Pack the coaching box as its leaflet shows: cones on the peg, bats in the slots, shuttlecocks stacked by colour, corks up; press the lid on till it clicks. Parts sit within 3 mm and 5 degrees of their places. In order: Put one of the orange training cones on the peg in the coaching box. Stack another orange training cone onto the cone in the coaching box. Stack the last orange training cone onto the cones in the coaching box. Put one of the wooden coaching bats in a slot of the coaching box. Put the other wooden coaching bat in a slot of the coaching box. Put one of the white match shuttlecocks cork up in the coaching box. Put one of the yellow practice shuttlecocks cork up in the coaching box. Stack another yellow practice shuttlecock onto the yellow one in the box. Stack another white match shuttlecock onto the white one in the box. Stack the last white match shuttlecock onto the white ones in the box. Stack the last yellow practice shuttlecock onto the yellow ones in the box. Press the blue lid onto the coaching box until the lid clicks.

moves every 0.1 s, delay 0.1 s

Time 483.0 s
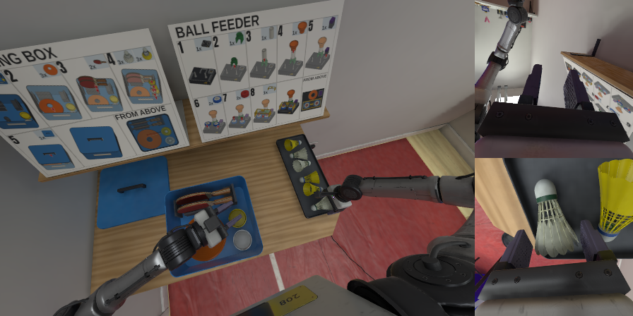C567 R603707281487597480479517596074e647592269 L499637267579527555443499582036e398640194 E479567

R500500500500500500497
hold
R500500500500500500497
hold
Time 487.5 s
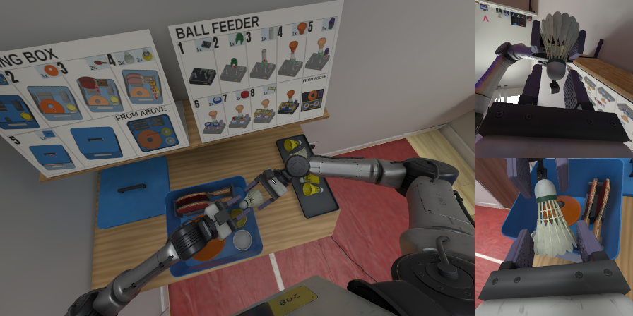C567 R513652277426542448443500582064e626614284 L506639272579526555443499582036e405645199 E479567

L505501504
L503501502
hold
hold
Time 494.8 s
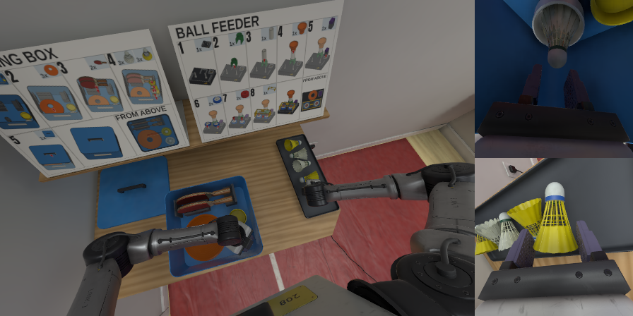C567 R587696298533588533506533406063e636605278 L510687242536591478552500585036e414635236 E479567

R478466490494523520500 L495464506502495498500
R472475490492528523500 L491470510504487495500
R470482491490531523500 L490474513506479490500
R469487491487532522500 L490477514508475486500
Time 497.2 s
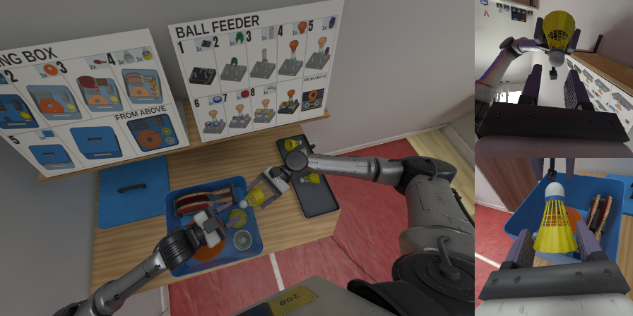C567 R514650277426530439435492575063e625613285 L499637266580522555443499582036e397640192 E479567

hold
L501500501
L506501505500501499500
L512502510500502499500
L514502511
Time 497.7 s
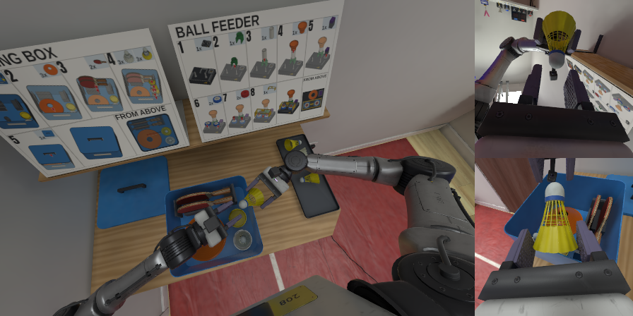C567 R514650277426530439435492575063e625614285 L500637267581521555444499583036e398640194 E479567

L514503510500501500500
L512503507
L509502506
L507501504
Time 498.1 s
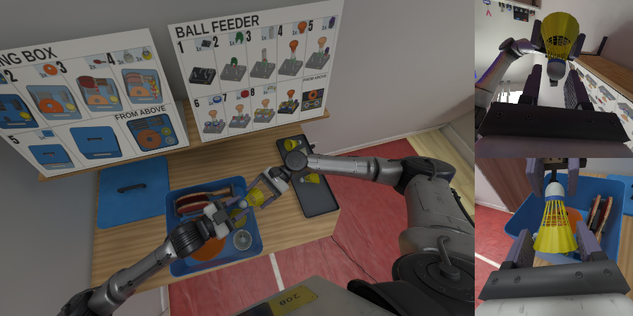C567 R514650277426530439435492575063e625614285 L505638272582521554445499584036e403643200 E479567

L505501503
L503501502
hold
hold
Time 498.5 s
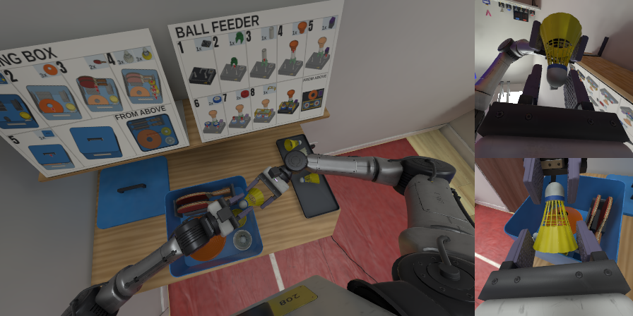C567 R514650277426530439435492575063e625614285 L508639273582521554445499584036e405644201 E479567

L500500500500500500486
hold
L500500500
hold
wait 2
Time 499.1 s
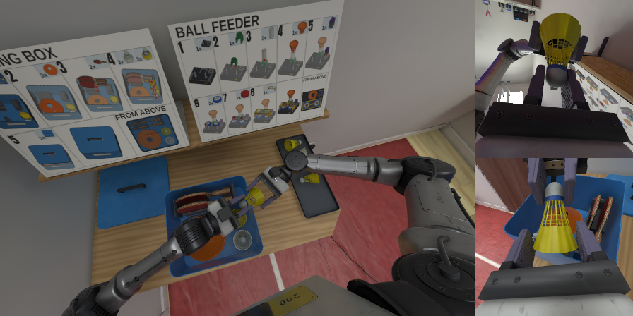C567 R514650277426530439435492575063e625614285 L508639273582521554445499584026e405644201 E479567

hold
hold
R500500500500500500515 L500500499500500500496
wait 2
R500500501 L500500500
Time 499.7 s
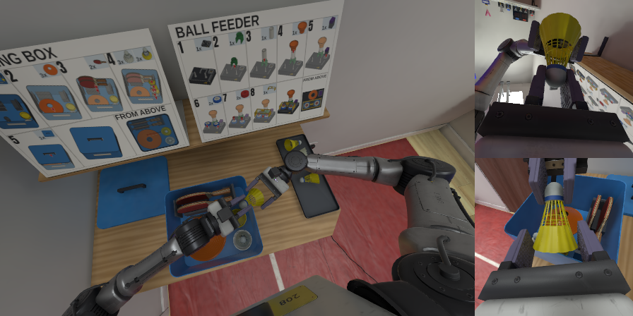C567 R514650277427530439434492575070e625614285 L508639273582521554445499584025e405645201 E479567

hold
hold
R505498503
R513494510
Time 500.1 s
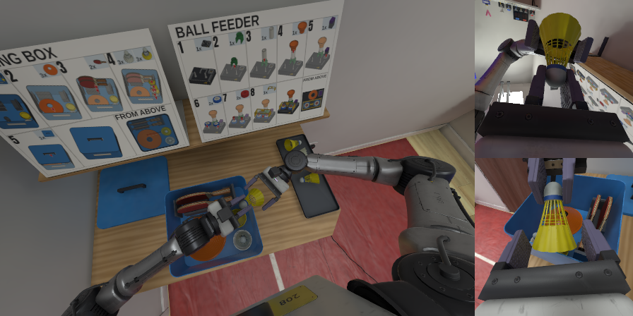C567 R515650277427530439435492575078e625614285 L508639273582521554445499584025e405644201 E479567

R524491520500500500497
R534489528501500499500
R543494531502502494500 L500502499499501503500
R549505530503504487500 L499506498496502510500
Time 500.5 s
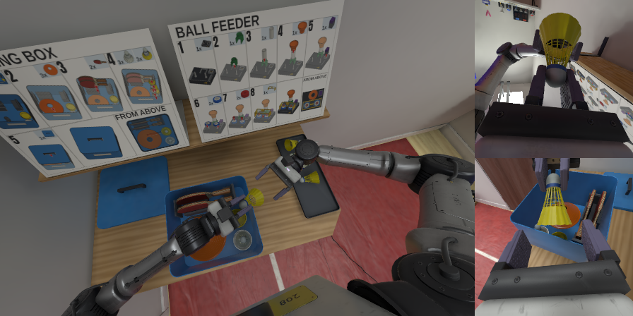C567 R526646286427532440435492575076e630607284 L508639273582522554445499584025e405644201 E479567

R551519526505505480500 L498509496493504518500
R551532522506508474500 L498510495491506525500
R551539518508510472500 L497511495489508529500
R551542517509512472500 L496511494487510529500
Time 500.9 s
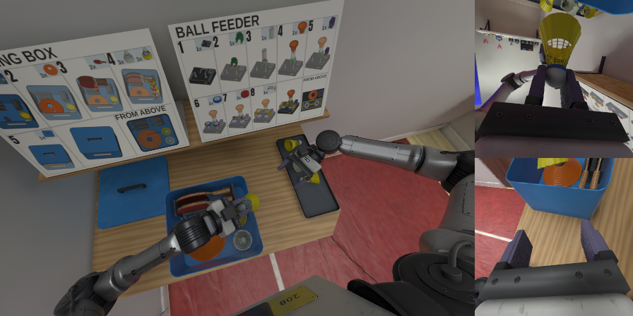C567 R548656297436558450443506582075e639595280 L507643271575550544452494588025e404641209 E479567

R550542517510513472500 L496511493486511529500
R550541517511514473500 L496510493486512528500
R551540517513515474500 L496508493487511524500
R552540517513516476500 L496507494490509518500
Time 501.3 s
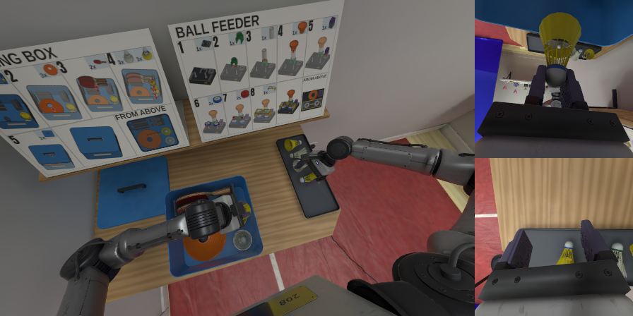C567 R570674305458586473464512593075e644589277 L505647268552583521470495595025e406633231 E479567

R549538516513515479500 L497505496493506511500
R546535515511512484500 L499503498
R538530512508508490500
R527522508504504495500e498503502
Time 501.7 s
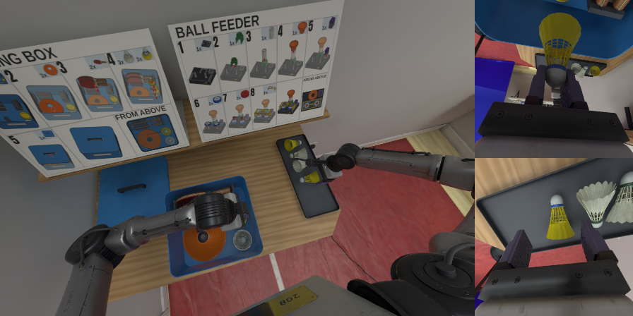C567 R591689312480598495485502599075e645589274 L504649267541591510477500597025e410629240 E479567

R515513505
R506504504
R502501500500500499500
hold
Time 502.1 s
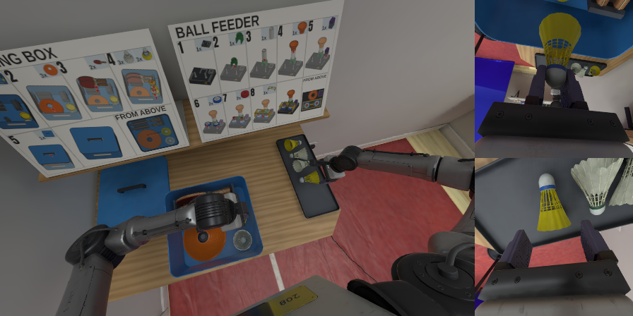C567 R597694314482598498487500599075e645590275 L504649267541591510477500597025e410629240 E479567

hold
R498509499500501500500 L501512500
R497518498500503500500 L501525500499500500500
R496521497 L500540500
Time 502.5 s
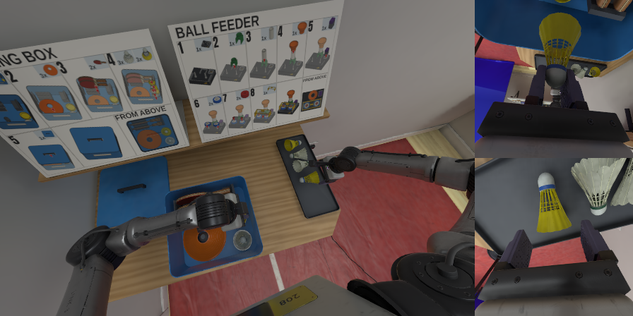C567 R596697314483599498489500599075e644591275 L505653267541591510477500597025e410630239 E479567

R497519499 L499551501
R498515500 L500556500
R499511500 L500554499
R498508500 L500548500
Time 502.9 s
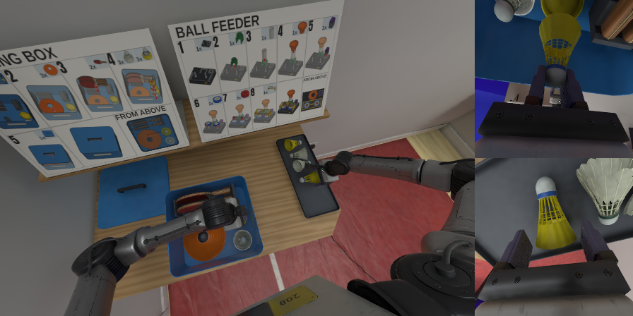C567 R595704313483599498490500600075e642597276 L505674267541591509477501597025e410636231 E479567

R498507500500500500497 L500540501
R499504500 L500530500
L500522500
L499516500
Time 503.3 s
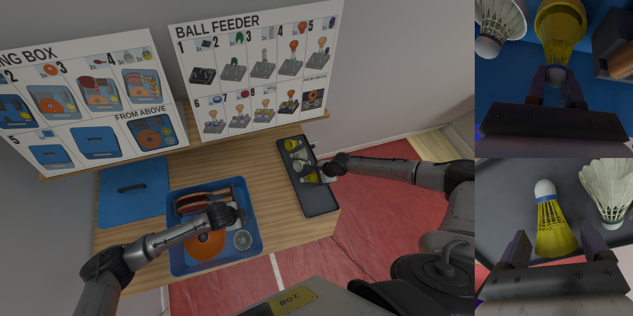C567 R595707313483599498490500599075e640599276 L504690267541591509477501597025e413641226 E479567

L500513500
R500500500500500500497 L500510500
L500507500500500500511
R500500500500500500497
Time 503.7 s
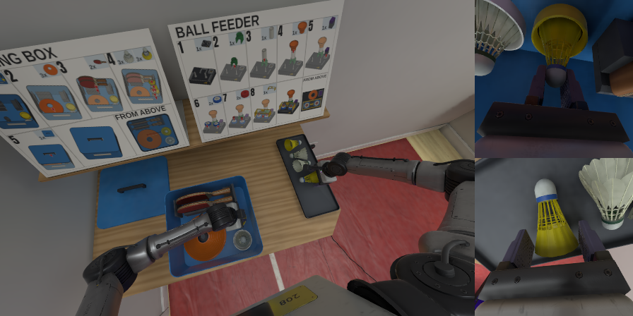C567 R595707313483599498490500600069e640599276 L505696267541591509477501597025e414642225 E479567

hold
R500500500500500500497
hold
hold
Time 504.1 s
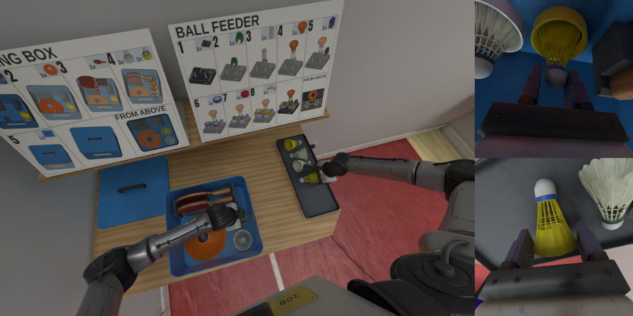C567 R595707313483599498490500600064e640599276 L504696267541591509477501597036e414642224 E479567

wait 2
R500487500 L500488500
R499472500 L500475500
R496457499499499502500 L500463501
R488449495498497504500 L500457500
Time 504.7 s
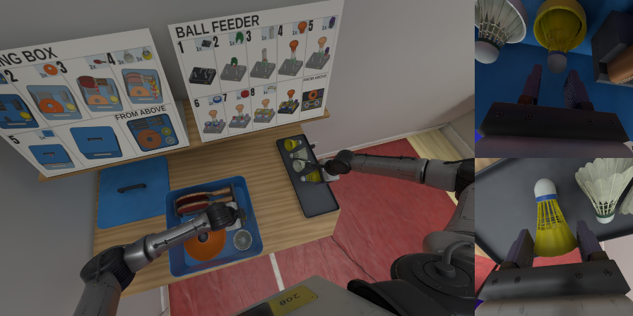C567 R594699313483599498490500599064e642595276 L504689267541591509477501597036e413641225 E479567

R472451487495494508500 L497458499501499499500
R456459480491491513500 L493464497502498497500
R444468475489489518500 L486469496506494490500
R439474473489488521500 L482471496510491483500
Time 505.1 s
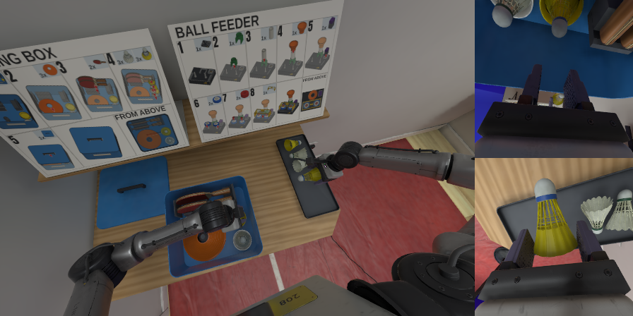C567 R581679307470594487480507598064e646585273 L502672266545589513474499597036e409637228 E479567

R438477472490488522500 L483469496512489478500
R439476473490488522500 L487465498513488475500
R439475474491489523500e486520512 L493462501513488473500
R439476474492490524500e484522513 L498461502513489472500
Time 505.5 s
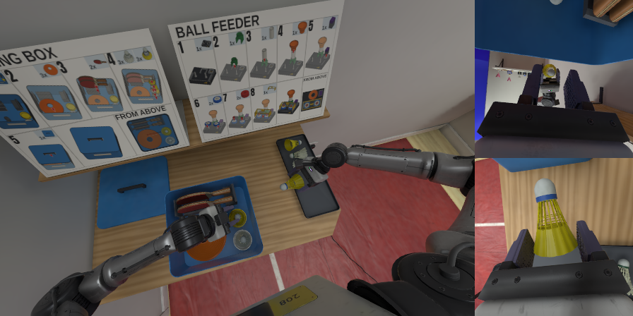C567 R555668295446577467460511591064e643591277 L496657265566566536457494590036e396636210 E479567

R441476474493491524500 L504461503511490473500
R441475474493492523500 L507463502510492476500
R444476476494494520500 L508469502507495483500
R448478478496496515500 L506476502504498490500
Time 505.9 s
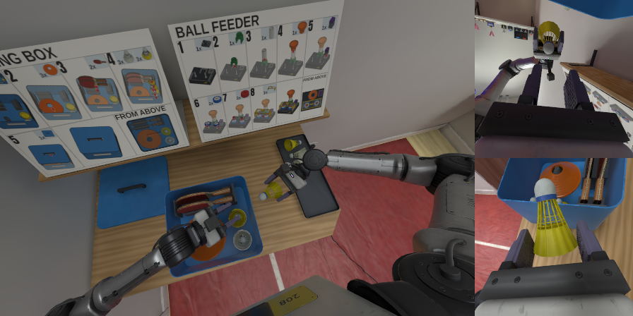C567 R529658284429552452446504584064e635602282 L498641266578533553444498583036e395638195 E479567

R460483483498497509500 L504487502
R473489489499499504500
R487495494
L500500499
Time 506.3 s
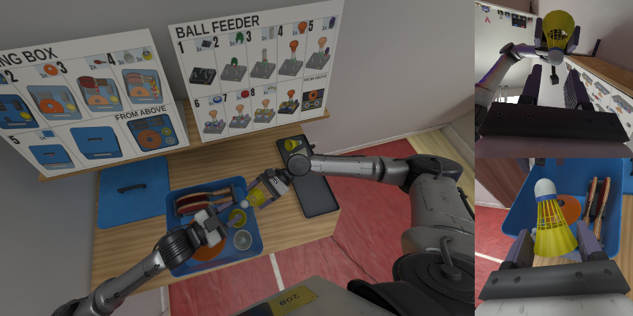C567 R514651277426542448443500582064e626611285 L499637267579527555443499582036e397640194 E479567

R500500500
L500500500
L501501501
L507502505
L513503509
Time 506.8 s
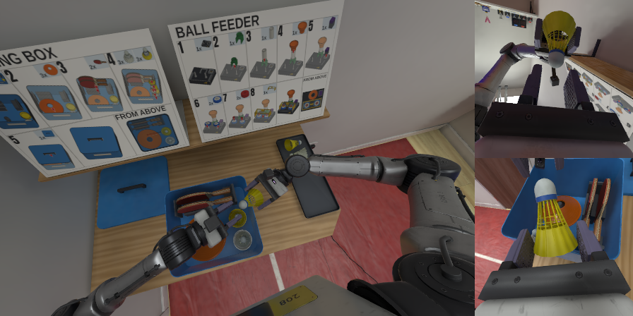C567 R513651277426542448443500582064e626612286 L499637267579527555443499582036e397640194 E479567

L515504511
L514504510
L511503507
L508502505
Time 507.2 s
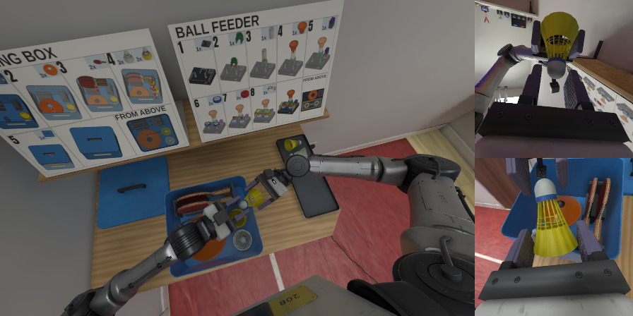C567 R514651277426542448443500582064e626612286 L505638271579527555443499582036e403644199 E479567

L506502504
L505502504
hold
hold
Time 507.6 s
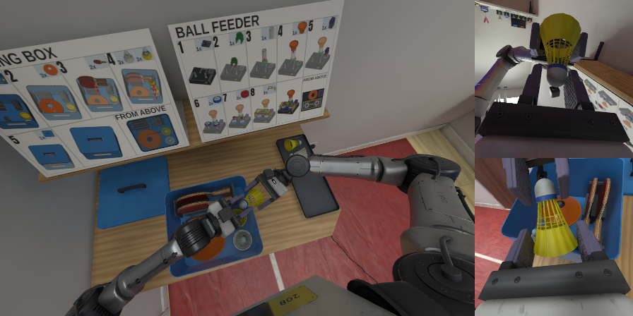C567 R514651277426542448443500582064e626612286 L508639273579527555443499582036e407645201 E479567

hold
L500500500500499499486
hold
L500500500500500500500
